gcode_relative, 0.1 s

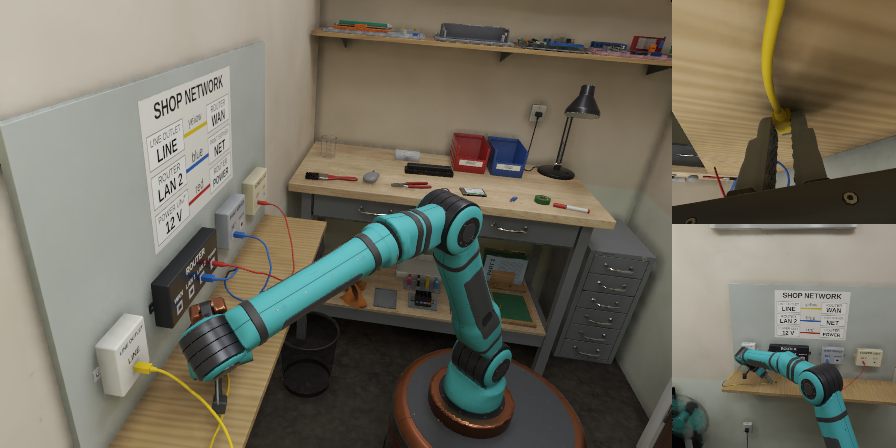R 686 446 20, 16 -64 -75, 87 45 -19, 13. Camera 411 1151 713, 9 -89 -44, -99 -13 7

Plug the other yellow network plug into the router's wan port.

G91 G1 X-0.1 Y-0.4 Z2.6 A0.0 B0.0 C0.0 S0.1
